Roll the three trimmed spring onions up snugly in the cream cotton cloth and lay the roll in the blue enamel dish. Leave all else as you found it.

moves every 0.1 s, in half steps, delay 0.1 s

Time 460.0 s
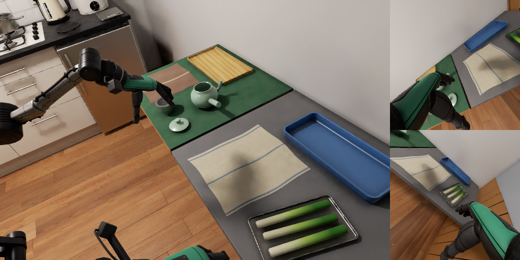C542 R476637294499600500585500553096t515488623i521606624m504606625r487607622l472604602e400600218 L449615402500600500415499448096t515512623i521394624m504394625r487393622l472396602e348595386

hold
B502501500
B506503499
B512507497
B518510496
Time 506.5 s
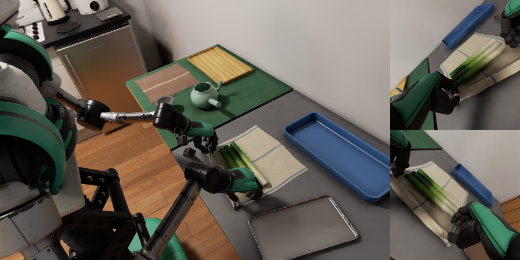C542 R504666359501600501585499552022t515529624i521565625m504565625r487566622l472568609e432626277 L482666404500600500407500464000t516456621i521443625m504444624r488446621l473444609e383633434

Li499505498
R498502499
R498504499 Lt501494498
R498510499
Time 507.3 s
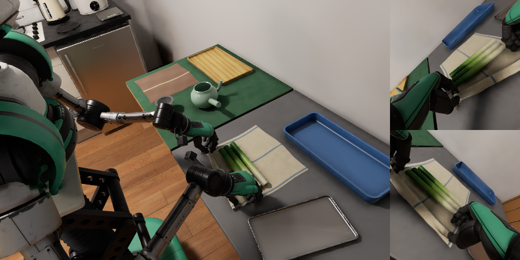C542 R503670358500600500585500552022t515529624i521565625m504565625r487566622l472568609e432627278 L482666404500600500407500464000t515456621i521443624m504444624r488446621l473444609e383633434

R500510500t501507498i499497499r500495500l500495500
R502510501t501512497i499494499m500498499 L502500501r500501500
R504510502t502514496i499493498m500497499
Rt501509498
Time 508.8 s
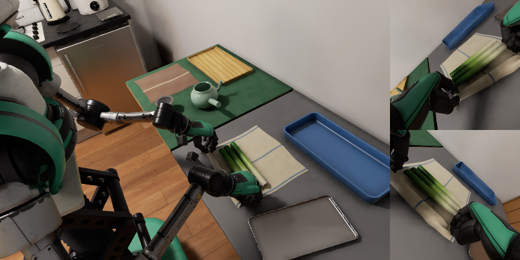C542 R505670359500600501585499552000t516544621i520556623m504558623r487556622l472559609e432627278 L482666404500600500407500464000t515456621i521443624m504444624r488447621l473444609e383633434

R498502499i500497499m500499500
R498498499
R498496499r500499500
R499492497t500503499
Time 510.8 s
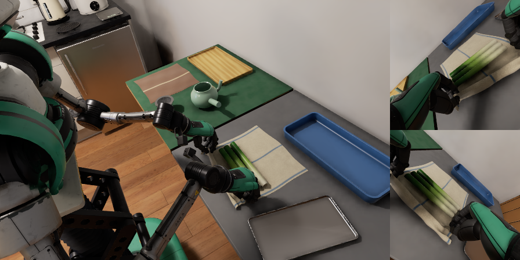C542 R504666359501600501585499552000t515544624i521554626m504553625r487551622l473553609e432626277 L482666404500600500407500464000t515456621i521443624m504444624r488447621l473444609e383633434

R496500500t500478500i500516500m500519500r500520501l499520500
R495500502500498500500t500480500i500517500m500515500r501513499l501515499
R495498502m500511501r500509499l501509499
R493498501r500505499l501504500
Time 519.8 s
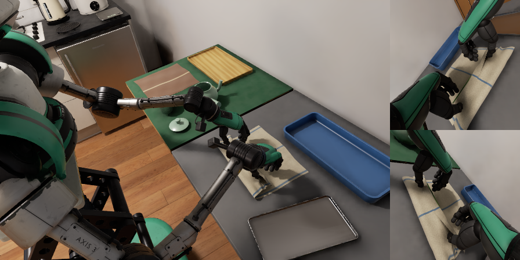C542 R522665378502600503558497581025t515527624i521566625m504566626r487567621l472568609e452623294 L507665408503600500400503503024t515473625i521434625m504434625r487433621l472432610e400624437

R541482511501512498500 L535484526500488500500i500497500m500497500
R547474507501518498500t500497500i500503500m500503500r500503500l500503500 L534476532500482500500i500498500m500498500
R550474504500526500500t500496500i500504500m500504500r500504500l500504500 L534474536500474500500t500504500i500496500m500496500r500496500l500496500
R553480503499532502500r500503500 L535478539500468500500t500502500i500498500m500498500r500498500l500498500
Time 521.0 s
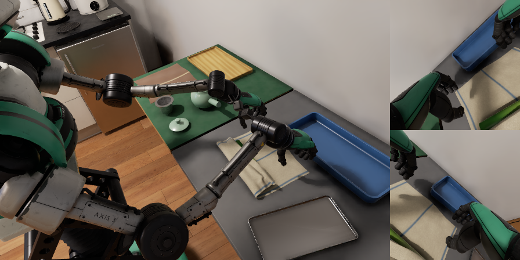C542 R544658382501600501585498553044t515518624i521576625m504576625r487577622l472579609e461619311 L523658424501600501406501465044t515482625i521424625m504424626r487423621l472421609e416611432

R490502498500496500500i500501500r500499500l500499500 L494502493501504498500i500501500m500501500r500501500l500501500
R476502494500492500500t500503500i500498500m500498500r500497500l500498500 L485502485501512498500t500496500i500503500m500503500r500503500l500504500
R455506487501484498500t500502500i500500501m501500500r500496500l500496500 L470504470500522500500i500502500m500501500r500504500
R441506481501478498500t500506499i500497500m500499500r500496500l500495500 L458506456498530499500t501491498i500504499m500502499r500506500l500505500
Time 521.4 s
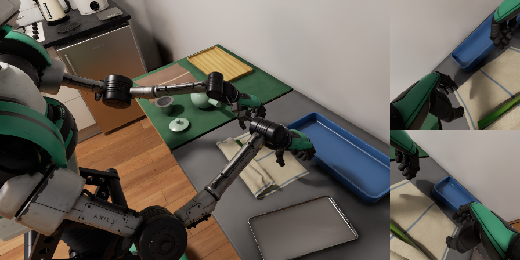C542 R542658381501600501583498556043t515518624i521577625m504576625r487576622l472578609e460620309 L522659423502600501405502469042t515482625i521425625m504425626r487424621l472423609e414613433

R428510480500474500500t500503500i500496500m500496500r500496500 L451510446499536497500t500496500i500504500m500505500r500504500l501504500
R426510479500474500500t500503500i500495500r500495500l500495500 L449510446501538498500t500498500i500502500m500502500r500505500l501504500
R430514481500474500500t500502501i500496500m500496500r500495500l501495500 L451512451500536500500t500495500i500503500m500502500l500503500
R442514484500476500500t500503500i500495500m500496500 L458514456500532500500t500498500i500503500m500503500r500503500l500503500
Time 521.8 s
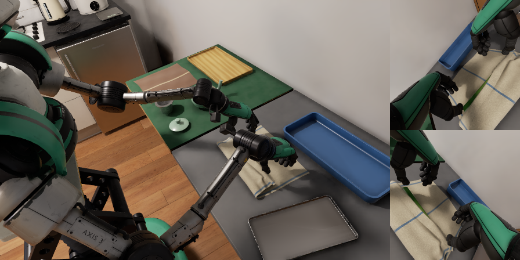C542 R528660377502600502572497569035t515522624i521572625m504572625r487571622l472573609e454623297 L513660412503600501400503493032t515476624i521429625m504429625r487430621l473428609e406619437

R468518493502484501500t500503500i500495500m500496500 L479520473498520499500t500498500i500504500m500505500
R497522501t500501500i500499500m500500501 L503522493497510501500t500501500i500499500m500501500
R518516508t500506499i500498499m500499500 L521514507t500494499i500503500m500501500
R529506513t500499500i500499500r500499500 L532504512t500499500i500502500m500502500
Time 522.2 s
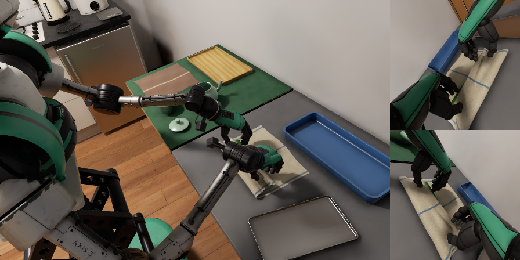C542 R521664375502600503564496577028t515525624i521567625m504568625r487567622l473569609e450624291 L508664406503600500400503509026t515473624i521432625m504432625r487433621l473431609e402622438

R536502513t500504499i500497499m500498499r500495500l500495500 L533502514t500497500m500502500r500504500l500504500
R534504512t500500501i500500501m500498500r500500501l499500500 L533504514t500503501r500501500l500500501
R529510513t500503500i500501500m500499500r500497500l500497500 L531510513l500499500
R528514512t500507499i500497500m500498500 L529514513r500498500l500498500
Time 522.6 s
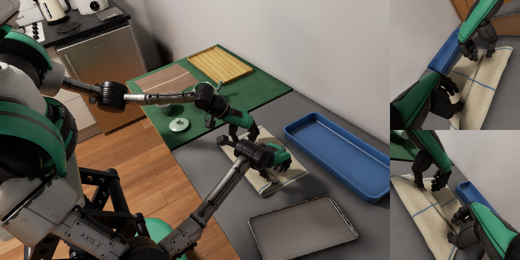C542 R528665378502600503564496577024t515528624i521565625m504567625r487564622l473566609e454623297 L514665409503600499400503509022t515471624i521434625m504433625r487435621l472433609e407618436

R528512512t499500500i500499500m500500501r500502499l500502500 L528510512t499501500
R530506511t500496500i500502500m500502500r500505500l500505500 L529498513501498498500t499502500i500498500m500499500r500498500l500498500
R532494507500506500500t500493501 L530482517501492498500t499502500
R532482501500516500500t500493501i500504500m500502500r500503500l500503500 L525474522500484500500t500503500i500497500m500498500r500497500l500498500
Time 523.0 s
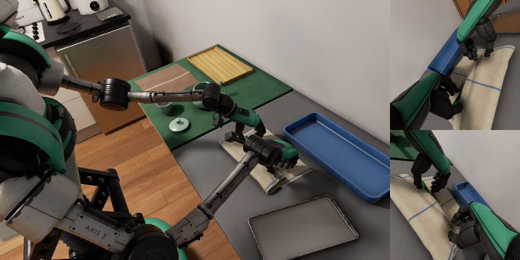C542 R533665380502600503564497577022t515529624i521565625m504567626r487566621l472568609e457622302 L520667412503600499400503509025t515474625i521434625m504433625r487433622l472431609e412615433

R531476494500526500500t499492501i500505500m500504500r500505500l500504500 L519474526499474502500t500504500i500496500m500496500r500496500l500496500
R531476489498534499500t500497500i500503500m500503500r500503500 L514478528501466503500t500502500i500498500m500497500r500498500l500498500e517478501
R529482488498538499500t500495500i500506500m500507500r500506500l500507500 L514482528502464501500t500505500i500494500m500493500r500494500l500494500e519472506
R528484490500534500500t500500499i500502500m500503500r500502500l500503500 L514484528500466500500t500502500i500498500m500498500r500498500l500498500e517472505
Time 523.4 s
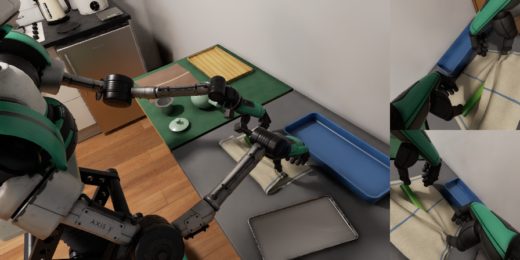C542 R540662380502600502576497565035t515521625i521571625m504571625r487571622l472573609e460620306 L525662417502600500400502491033t515477625i521430625m504430625r487429622l472427609e416611432

R523488492500526500500t500497500i500504500m500504500r500505500l500504500 L510490522499474502500t500505500i500495500m500495500r500495500l500495500e514478502
R515494496499516502500m500502500r500503500 L506492511500484500500e511484500
R505498498497508501500 L502496505502492501500e506492501
Ri500501500
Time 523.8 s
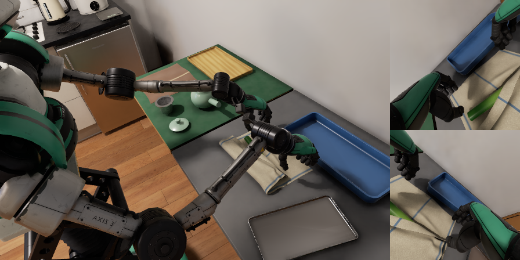C542 R545660378501600501587498549042t515518624i521575625m504575625r487576622l472578610e461620309 L527660421501600500404501472042t515482625i521425625m504424625r487424622l472422609e419606433

hold
R500498500
hold
hold
R500498500500496500500 L497498497498498504500
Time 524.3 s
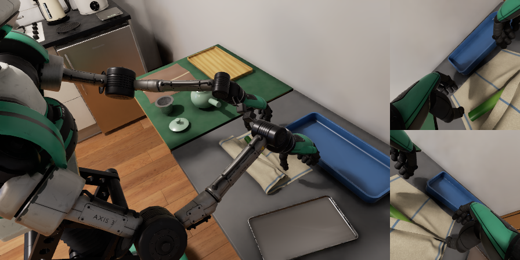C542 R545659378501600501588499548044t515518624i521576625m504576625r487577622l472578610e461620309 L527659422501600501404501471044t514483625i521424625m504423625r487423622l472421609e420605433

R501498498500492500500 L493498491496496509500t501501500i500499500m500499500r500498500l500498500e511484496
R501500498500484500500 L489498485492494518500e520470489
R501500498501478498500 L484498482490492528500t500502500i500498500m500499500e528460480
R501498498501474498500 L479500478488492534500t500502500i500498500m500498500r500499500l500499500e533454468
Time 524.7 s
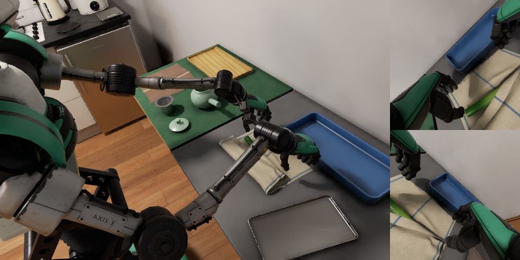C542 R546659378501600501583498555044t515518624i521576625m504576625r487577622l472578610e461619309 L525659420492600497406491468045t515483625i521423625m504423625r487422622l472420609e422602432

R501498498502474501500 L478500475488492534500t500502500i500498500r500498500l500498500e533448458
R500498500502478501500 L479506478491492527500e529454452
R498500499500484500500 L481516483494494519500e523464451
R500498500500492500500 L483524488497496512500e510484472
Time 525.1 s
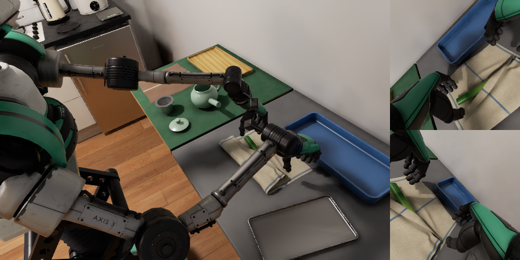C542 R546659378502600502573498569044t515518624i521576625m504576625r487577622l472578610e463617307 L520660415471595488412469464049t515485625i521421625m504421625r487420622l472418609e428593424

L487526494e497504501
L485518496e488522532
L479504493e481526550
L474500489e478520551
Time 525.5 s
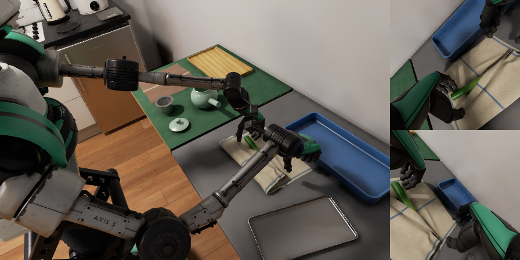C542 R546659377501600502571498570044t515518624i521576625m504576625r487577622l472578610e463617307 L517665413468594487414466463049t515485625i521421625m504421625r487420622l472418609e429592423

L472500488e479516543
R498500499 L472500488e481516535
L473496491500500500500e483514534
L486482496502500494500
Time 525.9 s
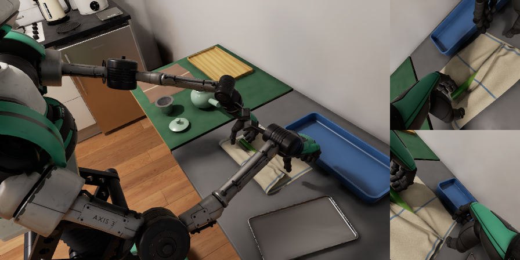C542 R546659377501600502571498570044t515518624i521576625m504576625r487577622l472578610e463617307 L511665411468594487414466463049t515485625i521421625m504421625r487420622l472418609e424597433

L501470503504502486500i500501500r500501500l500501500
R498498504500506500500 L520468515506504481500
R499498506500512500500 L532476527508504477500t500499500i500502500m500502500r500502500l500502500
R501500509500520500500 L543488536508506477500t500495500m500501500
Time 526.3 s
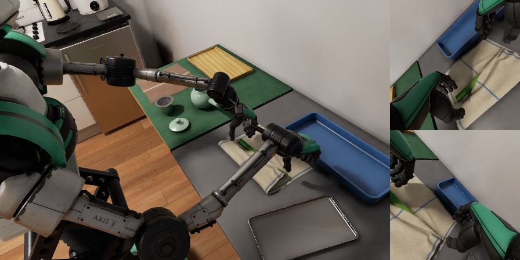C542 R546659378501600502573498568044t515518624i521576625m504576625r487577622l472578610e463617307 L513659412478597491410477464049t515485625i521421625m504421625r487421622l472419609e422597439

R502500512500524500500 L548498545508510477500t500498500i500502500m500502500r500502500l500502500
R501500513500526500500 L548500545508510477500t500496500i500502500
R502498512498524499500 L545500543508508477500t500501500i500501500m500502500
R501498509498518499500 L534500532508506482500m500501500
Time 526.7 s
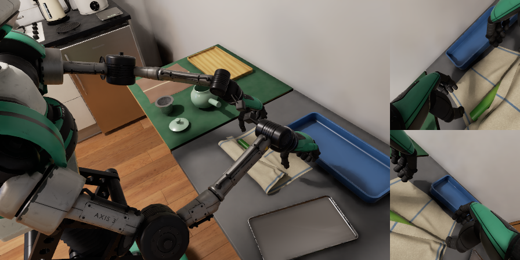C542 R546659380501600501584498554044t515518624i521576625m504576625r487577622l472578610e462618310 L523659422494600498405493469044t515482625i521424625m504423625r487422622l472421609e421597441

R500498504500512500500 L522502520505504489500t500501500
R499500502 L511500509502502494500
hold
hold
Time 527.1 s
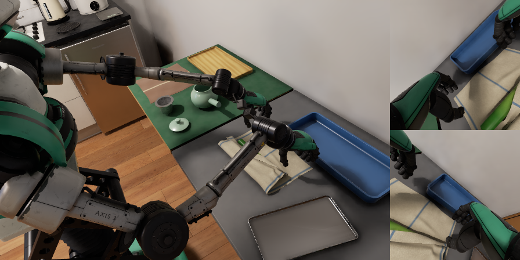C542 R546659381501600501588498548044t515518624i521576625m504576625r487577622l472578610e462619312 L528659426501600501404501471044t515483625i521424625m504424625r487423622l472421609e422597440

hold
R504508502500496500500l500501500 L499510497500498500500
R507518503500490500500t500499500i500501500m500501500r500501500 L500520496500494500500t500501500i500499500m500499500l500499500
R512532507499482502500 L502534494499488502500
R516542509499478502500 L502544494499486502500e512498466
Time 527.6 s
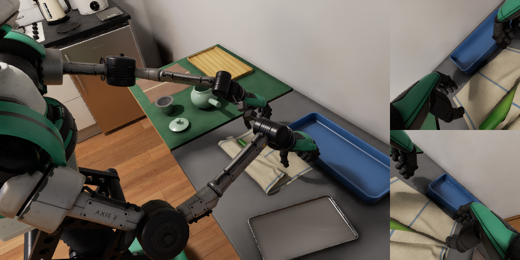C542 R547661382501600501586498551044t515517624i521576625m504576625r487577622l472579610e462619312 L527661425501600501405501469044t515483625i521424625m504423625r487423622l472421609e422597439

R512540507500484500500 L500544496499490502500e513494469
R505532504500492500500 L501532498500494500500
R501520503 L501520498
R500512500 L498512499
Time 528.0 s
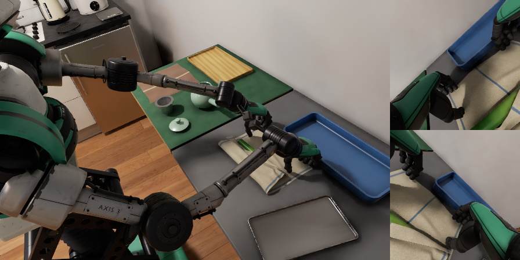C542 R549669383500600500580500560045t515517624i521577625m504577625r487578622l472579610e464617316 L528669425500600500408500462046t515484625i521423625m504423625r487423622l472420609e425597432

R500508500 L497512501
hold
Rt501499500m500501500
hold
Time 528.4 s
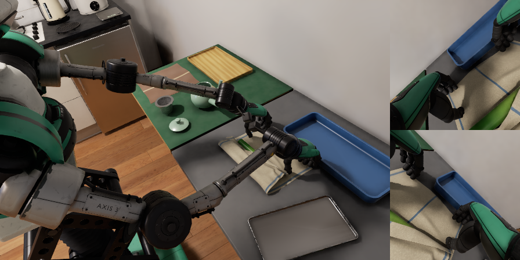C542 R549670383500600501580499561045t514517624i521577625m504577625r487578622l472579610e464617317 L528670424500600500408500462045t514483624i521423625m504423625r487423622l472420609e425597430

Rt501500500r500498500l500499500 Lt501499500i500502500m500502500r500501500l501502500
R498508499t501506500i500497500m500498500r500494500l500495500 Lt501494499m500501500r500505500l501506500
Rt501512499i500495500m500497500 L497510501t501489499i500505500m500502500
R499508497t502515497i500493499m500496499 L496510500t502484497i500507499m500503499r500504500l500504500
R499508497t501514497i500493499m500496499r500497500l500497500 Li500508499m500504500r500503500l500503500
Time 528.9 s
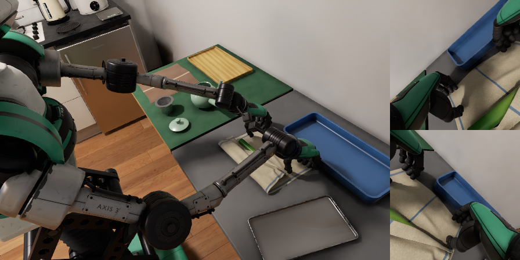C542 R549670383500600500580500561037t515523624i521573625m504575625r487572622l472575610e464617316 L528670424501600500408501462037t515477624i521425625m504424625r487427622l473425609e425597431

R499508497500500500500t501510498i500494499m500495500r500496500l500496500 L496508500t501491498i500507499m500505500r500504500l500504500
R497506497l500496500 L494508498i500506500m500504500r500504500
R495506496t500504500i500495500m500496500r500496500l500496500 Lt500496500i500505500m500504500r500504500l500504500
Rt500503500i500496500m500497500r500497500l500496500 L494508499t500496500i500504500m500503500r500503500l500503500
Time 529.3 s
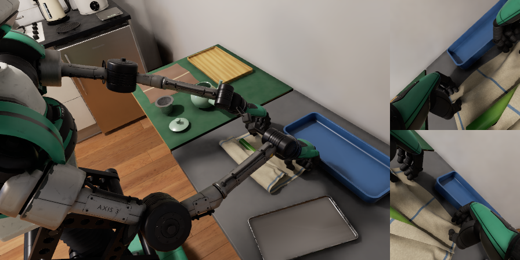C542 R549670383501600501579499561019t516535621i521567624m504570624r487568622l472571610e463617316 L528670424501600500408501462019t517466621i521433624m504430624r487431622l473429609e424598432

R497506497t500503500i500496500m500497500r500496500l500496500 Lt500496500i500504500m500503500r500503500l500503500
R497508497t500503499i500496499m500497500r500496500l500496500 L496508500t500496499i500504499m500503500r500504500l500503500
R497508497t500503499i500496499m500497500 L494508499t500496499i500504499m500503500r500504500l500504500
R495506496t500503499m500497500r500498500l501498500 Lm500503500
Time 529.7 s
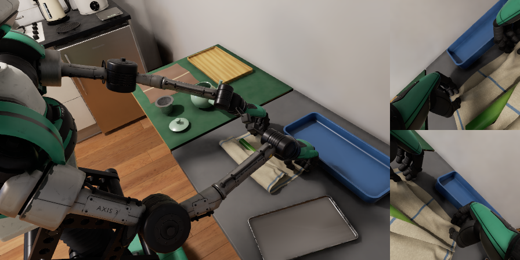C542 R548670383501600501579499561011t516539621i521562624m504565624r487564622l472566610e463618315 L527670424501600500408501462010t517461621i521438624m504434624r487436622l473433609e424598432

R496506494t500502500r500498500 L496508500i500502500r500502500
R498506495t500502500i500498500l500498500 L496508500t500498500i500502500r500502500l500502500
R497506497t500502500m500499500r500498500 Lm500501501
R497506497i499498500m500499501l500498500 L493508501i500502500l500502500
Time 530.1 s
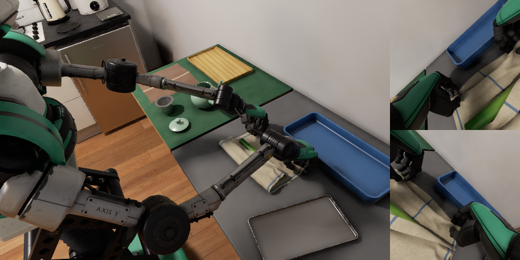C542 R548670382501600501579499561005t516541621i521560623m504563623r487561622l472564610e463618315 L527670423501600500408501462005t517459621i521440623m504437623r487439622l472437609e424598433

R497506497t500502500m500499501r500498500 Lt499498500m500501501r500502500
R498506495i500498500m500499501l500498500 Li500502500m500501500l500502500
R498508495t500502500i500498500m500499500r500498500 L496508500t500498499r500502500
R497508497i500497500l500498500 L494508499t500498499i500502500m500501500r500502500l500502500
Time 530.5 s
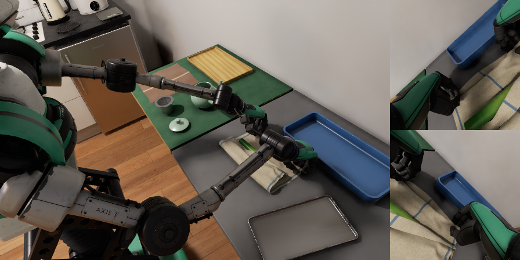C542 R547670382501600501579499561002t517543621i521558623m504560623r487559622l472562610e462618314 L526670423501600500408501462001t516457621i521442623m504439623r487441622l472439609e423598434

R497508497t500502500m500499501r500498500
Rl500498500 Lm500501501
Rt500503499i500497499m500498500r500498500
Rt500504499m500498500l500498500 Lt500498500i499501500
Ri500496499 Li499502500r500501500l500501500
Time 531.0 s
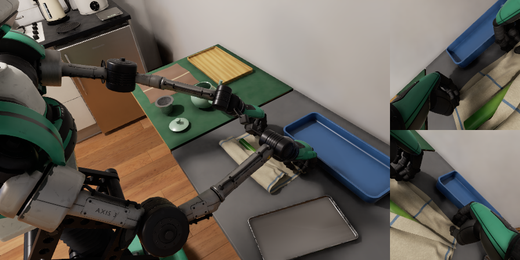C542 R547670382501600501579499561000t517543621i521558624m504559624r487557622l472559610e462618314 L526670423501600500408501462000t516456620i521443623m504441623r487442622l472440609e423599434

R497508497 Lm500500501
Rm500498500r500499500 Lt500497499i500502500
Rt500504498l500499500 Li500502500m500501500r500501500l500501500
Rt500505498r500499500
Ri500495499m500498500 Lr500501500l500501500
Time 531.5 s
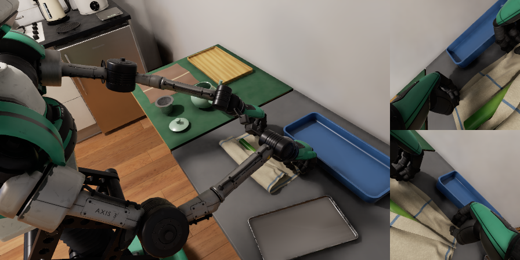C542 R547670382501600501579499561000t517543622i521557624m504558624r487556622l472558610e462619314 L526670423501600500408501462000t516456621i521444623m504442624r487443622l472441609e423599434

Lt501496499l500501500
Li500502499m500501500r500501500
Rr500499500l500499500
Rm500499500 Li500503500l500501500
Li500503500
Rt500506498 L497504501r500501500
L496500500m500501500
Rm500499499 L497490501500500500500t500502500i500498500m500497501r500496500l500496501
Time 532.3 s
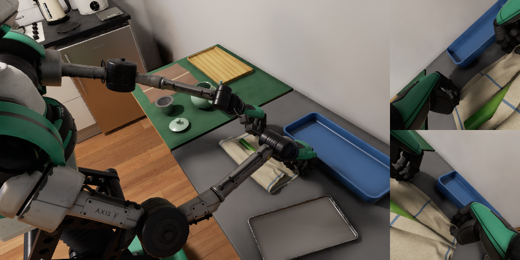C542 R547670382501600501579499561000t517543622i521557624m504557624r487554622l472556610e462619314 L526670423501600500408501462000t516456621i521445624m504443624r487445622l472443609e423599435

Ri499495499r500499500 L499482502501500498500t500513503i500490501m500490502r500490500l499489501
Rm500499500 L500484500t499521503i500485501m500486501r500486500l500488500
Lt499519503i500487501m500489501r501490500l499488499
Rm500499500 L500498500r500492500l501492499
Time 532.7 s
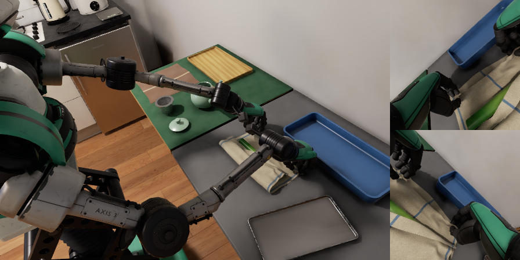C542 R547670382501600501579499561000t516543622i521556625m504556624r487554622l472556610e462619314 L525667423501600500408501462016t516466623i521436625m504435625r487436622l471434610e422598437

Rt500507498l500499500
hold
Ri500495498
Ri500494498m500498499r500499500 L500498500
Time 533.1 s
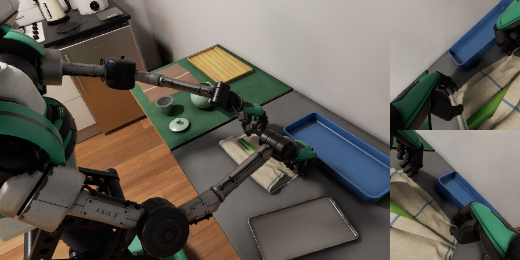C542 R547670382501600501579499561000t516543622i520556625m504556624r487553622l472555610e462619314 L525667423501600500408501462033t515477625i521429625m504429625r487429622l472426609e422598438

Rt500507497
hold
Rm500499500 L501502498
L499506497
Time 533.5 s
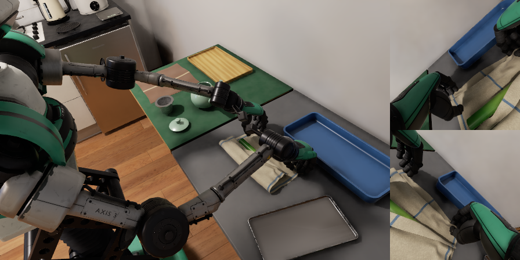C542 R547670382501600501579499561000t516543622i521556625m504555624r487553622l472555610e462619314 L525667423501600500408501462033t515478625i521429625m504429625r487429622l472426609e422598438

L499512497
L500518500
L500522500t500498500i500501500m500501500r500502500l500502500
L500518500
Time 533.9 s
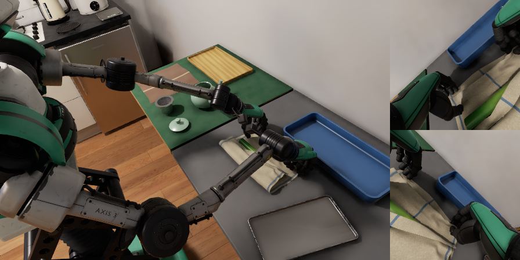C542 R547670382501600501579499561000t516543622i521556625m504555624r487552622l472555610e462619314 L525670423501600500408501462033t515478625i521429625m504429625r487429622l472426609e422599437

Lt501496500i500502500m500503500r500503500l500503500
L497514501t501495499i500501500m500501500r500505500l500505500
Lt502489498i500504499m500502499
L497514501t502484497i500506499m500503499r500504500l500504500
